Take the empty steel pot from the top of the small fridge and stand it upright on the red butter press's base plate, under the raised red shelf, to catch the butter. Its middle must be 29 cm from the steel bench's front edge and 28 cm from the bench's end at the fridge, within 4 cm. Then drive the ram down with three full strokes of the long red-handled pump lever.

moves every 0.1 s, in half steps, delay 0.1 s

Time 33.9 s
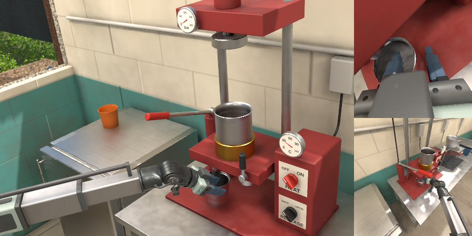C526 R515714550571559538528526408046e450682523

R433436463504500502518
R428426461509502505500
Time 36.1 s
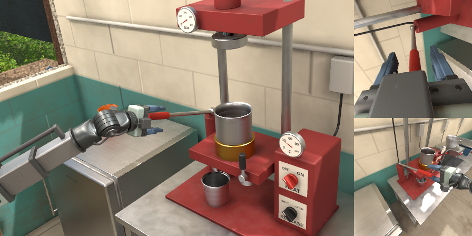C526 R473647559564533569478594475064e413636513

R498510544502498501460
R499508529500500500460
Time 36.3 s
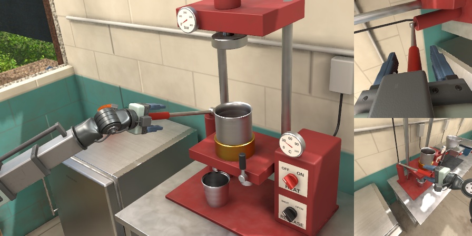C526 R472648565564534569477594476064e413637518

R500504518500500500460
hold
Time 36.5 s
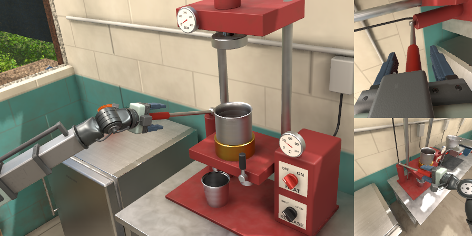C526 R472648567564534569477594476064e413638521

hold
R500500500500500500460
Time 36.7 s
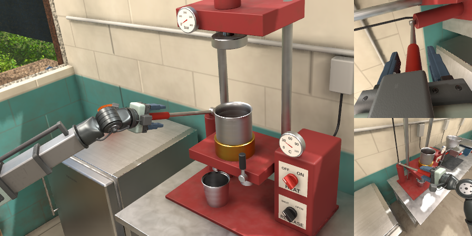C526 R472648568564533569477594476045e413638522

R500500500500500500460
R500500500500500500463
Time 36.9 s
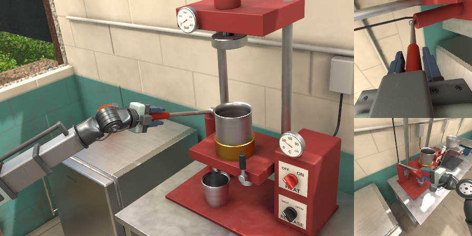C526 R472648568564533569477594476027e413638522

hold
hold
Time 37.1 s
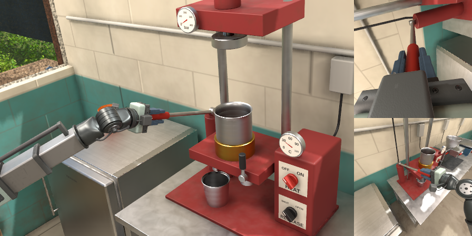C526 R472648568564533569477594476025e413638522

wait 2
R497510496502500496500
R494524495506500492500
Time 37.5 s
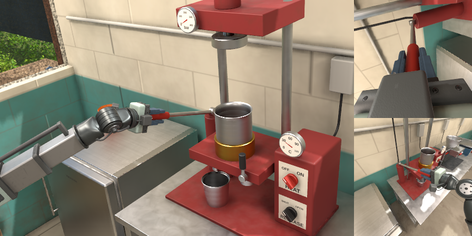C526 R472648568564533569477594476025e413638522

R489550490515500485500
R489572487522500480500
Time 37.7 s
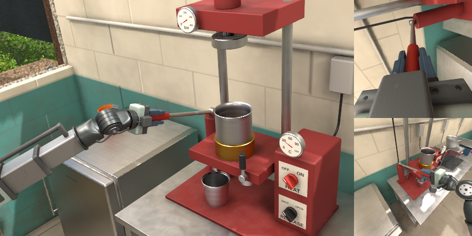C526 R472650568565531570479595477025e412641521

R488592489526500475500
R491600491530500473500
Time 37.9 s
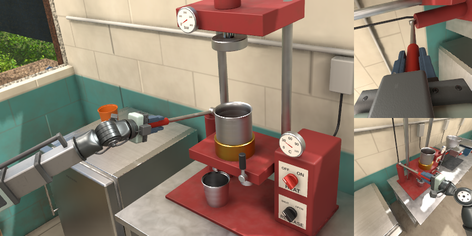C526 R470658566567519572487598486025e408658518

R495598497529500474500
R499592502526500475500
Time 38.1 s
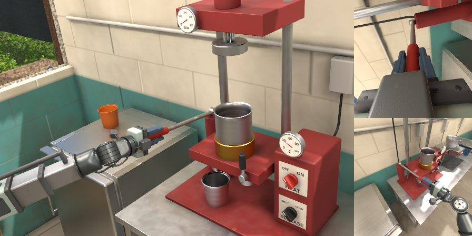C526 R469668565568506573496600496025e406672517

R503590506526500475500
R509588509525500477500
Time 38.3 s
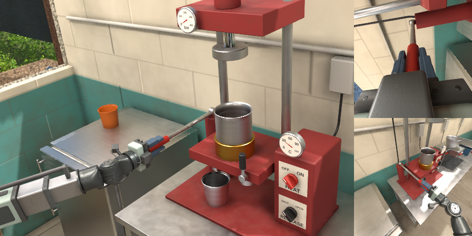C526 R469677565567494574504600504025e406686517

R511588513525500477500
R514584516525500477500
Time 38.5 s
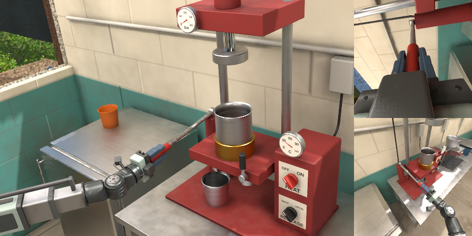C526 R470685566566482573512598513025e408698518

R516578517524500479500
R514558516517502484500
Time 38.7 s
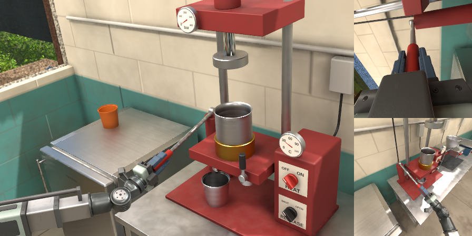C526 R471693567565471571519596521025e411710521

R509532509509502491500
R503506504501500498500
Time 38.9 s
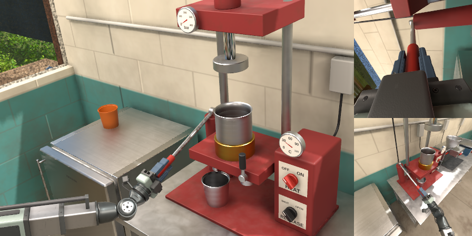C526 R472698568564465569524594526025e412715522

R496484498495500504500
R490456493487500511500
